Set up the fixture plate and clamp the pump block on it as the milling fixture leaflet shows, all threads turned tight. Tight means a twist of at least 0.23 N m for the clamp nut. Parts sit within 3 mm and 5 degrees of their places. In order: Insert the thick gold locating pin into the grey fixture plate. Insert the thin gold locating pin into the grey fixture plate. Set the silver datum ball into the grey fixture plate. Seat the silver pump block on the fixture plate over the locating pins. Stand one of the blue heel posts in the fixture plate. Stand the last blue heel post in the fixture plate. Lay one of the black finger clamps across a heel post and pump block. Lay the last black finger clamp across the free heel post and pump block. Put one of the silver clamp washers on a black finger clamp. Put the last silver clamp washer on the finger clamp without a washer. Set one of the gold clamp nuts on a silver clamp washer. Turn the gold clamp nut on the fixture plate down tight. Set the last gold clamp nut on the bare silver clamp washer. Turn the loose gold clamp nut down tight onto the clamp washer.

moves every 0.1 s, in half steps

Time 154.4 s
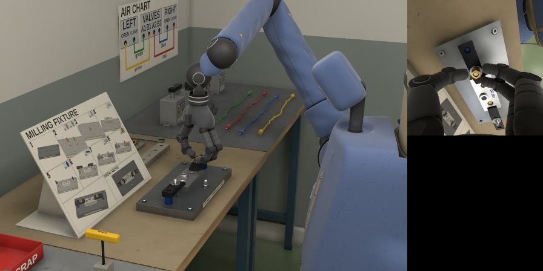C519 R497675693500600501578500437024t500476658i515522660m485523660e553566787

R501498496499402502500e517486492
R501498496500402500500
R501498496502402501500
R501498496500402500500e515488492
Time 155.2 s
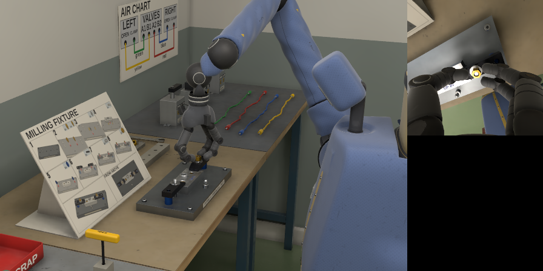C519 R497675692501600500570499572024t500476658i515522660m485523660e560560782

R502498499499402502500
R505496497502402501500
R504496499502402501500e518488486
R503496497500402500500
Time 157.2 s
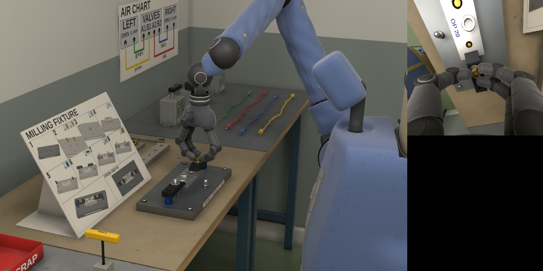C519 R498675692500600500422500562008t500483659i515513660m485514660e565556780

R501498498500508500500t500498500i500495500m500495500
R501498498500542500500i500495500m500495500
R501498498500578500500t500501500i500498500m500499500
R501498496500594500500t500503499i500500499m500499499
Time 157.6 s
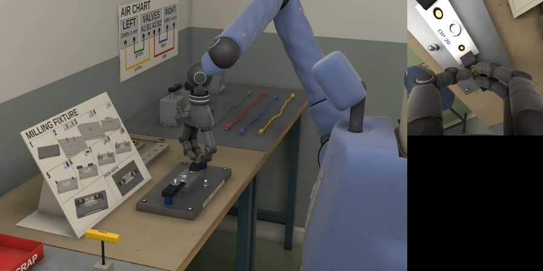C519 R497675692500600500452500587007t500481659i515510660m485511661e562558782

R501500496500598500500t500505498i500499498m500498498e482516512
R501500496500598500500t500505497i500497497m500496497
R501498496500596500500i500497498
R501498498500596500500t500505498i500496498m500495497e482514512
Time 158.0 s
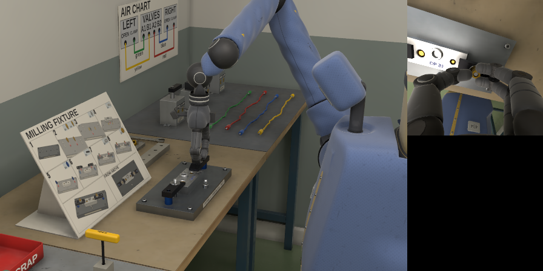C519 R497675692500600500522500598005t500483658i515510659m485511660e558562784

R501498498500596500500m500495498
R499500498500596500500e483514510
R499500498500596500500
R499500498502594501500m500496498
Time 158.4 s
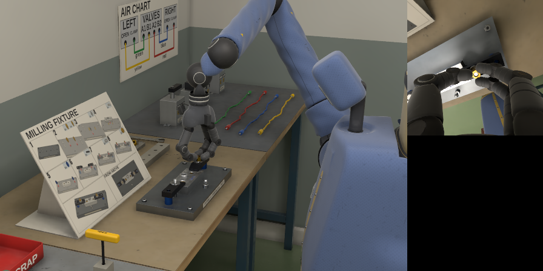C519 R497675692500600500581500559004t500484658i515510660m485511660e555564786

R501500498500594500500e485516510
R501500498500596500500
R501500498500596500500e485516510
R501500498500594500500
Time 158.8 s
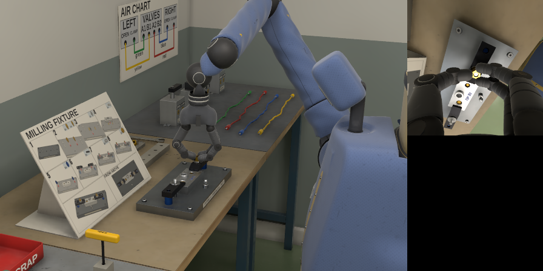C519 R497675693500600500600500492004t500484658i515510659m485511660e552567788

R501500498500594500500e487514511
R501500498500596500500
R501500498500596500500e485514508
R501500498500594500500
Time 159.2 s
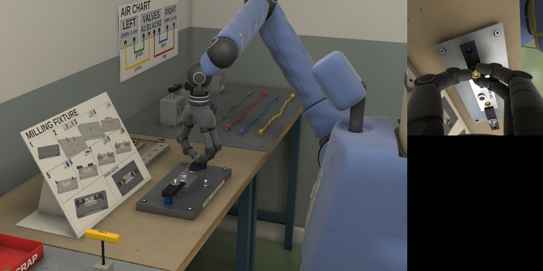C519 R497675693500600500570500429004t500484658i515510659m485511660e549570790

R501500496500594500500e485514508
R501500496500596500500
R501500496500596500500e487516509
R501500496500596500500
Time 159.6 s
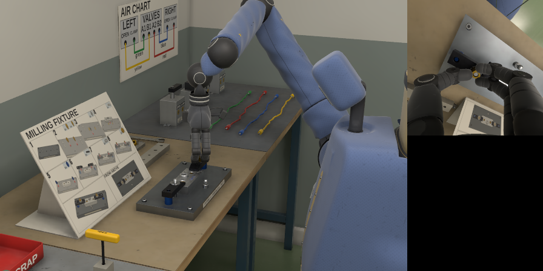C519 R497675693500600500506500400004t500484658i515510659m485511660e546573792

R501500496500594500500e488514507
R501500496500594500500
R501500496500596500500e488512507
R501500496500596500500
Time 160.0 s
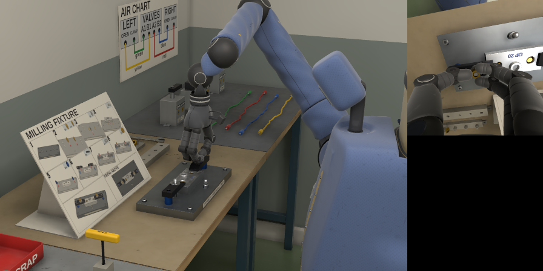C519 R497675693500600500439500421004t500483658i515510659m485511660e544575793

R501500496500594500500e488514507
R501500496501586498500e499502502
R501500496501570498500e518484495
R501498496500548500500
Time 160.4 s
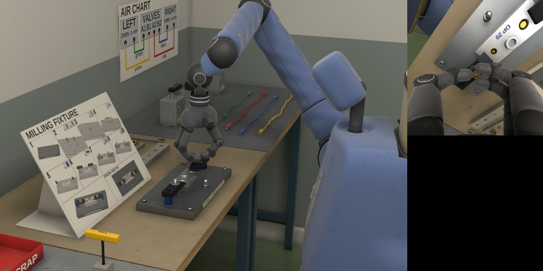C519 R497675693500600501406500467004t500483658i515509659m485511660e544575792

Re508496502
Ri500498500m500495498
R501500496500500500500
hold
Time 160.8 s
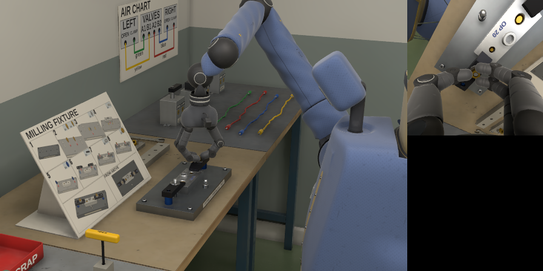C519 R497675693500600500404500473004t500483658i515509660m485511660e545574792

hold
Rt500503499i500499499m500497499
Rt500501500i500499500m500499500
R501500496500500500500t500499500i500501500m500501500
R501500498500494500500t500497500i500503500m500503500
R498500499500460500500t500496500i500505500m500505500
R494500500502426501500t500493501i500511500m500510500e507490496
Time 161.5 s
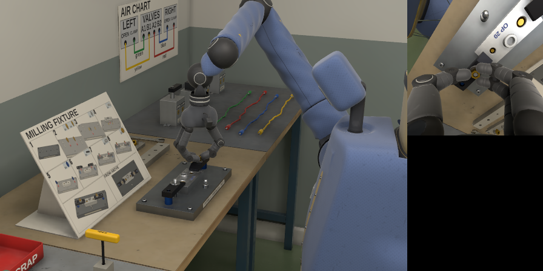C519 R497675693500600500408500461010t500480658i515512660m485513660e545574792

R494498498502408501500t500492500i500514500m500509500
R495496497500404500500t500493501i500509500m500508500e510488492
R495498497500404500500t500498500m500503500
R497498495500404500500t500502500e510488492
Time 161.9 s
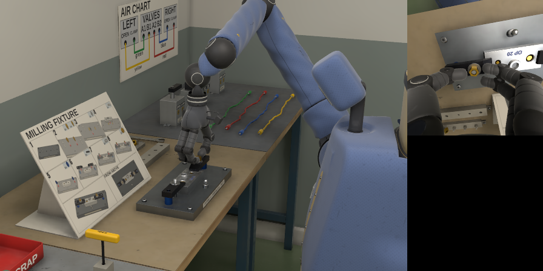C519 R496675693500600500454500411028t500473659i515523660m485523660e548571790

R500498494502404501500t500503500
R500496494502404501500i500499500e513486491
R502498494500404500500
R502498494500418500500e512490495
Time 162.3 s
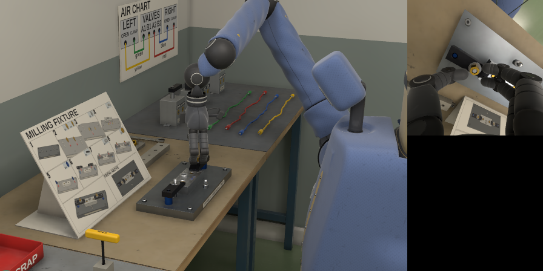C519 R495675692500600500525500403025t500475659i515523660m485523660e550568788

R502498494500436500500
R503496495500462500500
R503498497500486500500
hold
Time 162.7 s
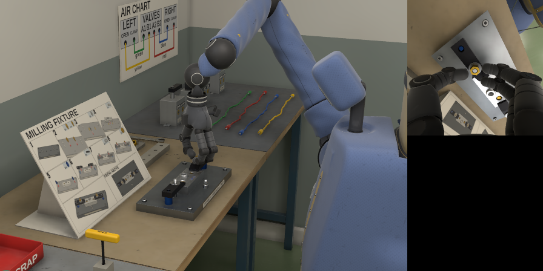C519 R496675691501600500553500416024t500476659i515522660m485523660e551567787

hold
R501498498499496502500t500505500i500496501m500495500
R501498498500492500500
Ri500495500m500495500
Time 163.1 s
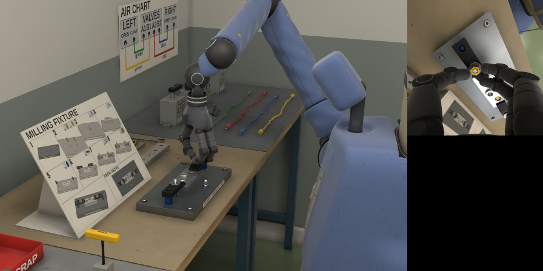C519 R496675691501600500556500417017t500480659i515519661m485519660e551567787

Rt500503500i500495500m500495500
Rt500503500i500494500m500495500
Rt500503500i500495500m500495500
R502498499501502502500t500504500i500500499m500495500
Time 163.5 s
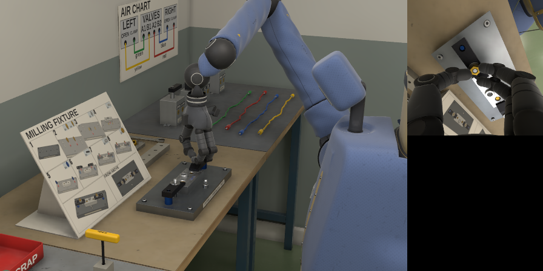C519 R496675691500600500556500417010t500482659i515515661m485513660e551567787

Rt500499499m500495500
Rm500495500
R501500498500504500500t500503498i500497499m500498499
R501498498500518500500t500510495i500492496m500495496
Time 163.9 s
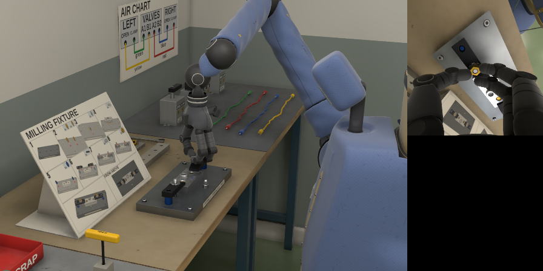C519 R495676692500600501553501415007t500483658i515516660m485509660e551567787

R500498500500534500500t500513494i500490495m500493495e496506507
R500498500500542500500t500508496i500492497m500497498
R501500498500546500500t500508495i500491496m500499499
R502500499500548500500t500509495i500489495m500499500e494510509
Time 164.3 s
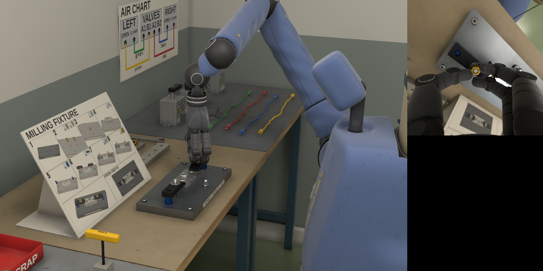C519 R495675692500600500524500403005t500484658i515517660m485504656e550568788

R502500499500548500500t500511493i500488494m500498499
R502500499500546500500t500513492i500487493m500497498
R502500499500546500500t500514491i500485492m500496497e494508509
R502500499500548500500t500515491
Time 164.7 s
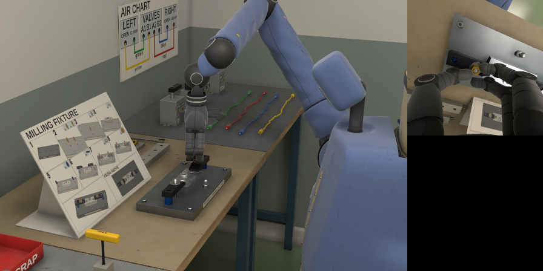C519 R495675693500600500490500400003t500484658i515517661m485501654e549569789

R502500499500548500500m500498499
R502500499500548500500
R503500497500546500500e496508507
R503500495500530500500
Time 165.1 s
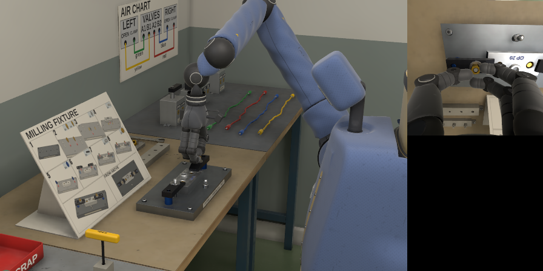C519 R495676694500600500459500409002t500484658i515517660m485500654e548571790

hold
R506500493
hold
Rt500511493i500488494
Rt500504498i500495498
Rt500499500i500501500m500501500
R506498493t500498500i500502500m500502500
R505494495t500497500i500504500m500504500
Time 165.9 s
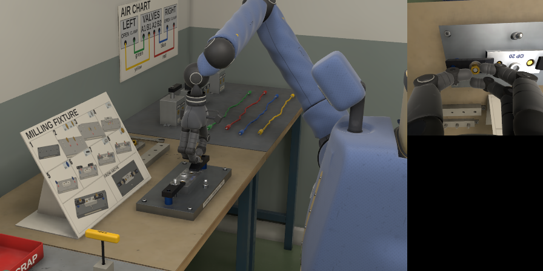C519 R495675693500600500457501410005t500482659i515518660m485501654e548571790

R503480497t500496499i500505500m500505500
R500466500500498500500t500491500i500508500m500518504
R490460514498486499500t500493500i500504500m500518505
R475462531497472497500t500496500i500501500m500516505e528490510
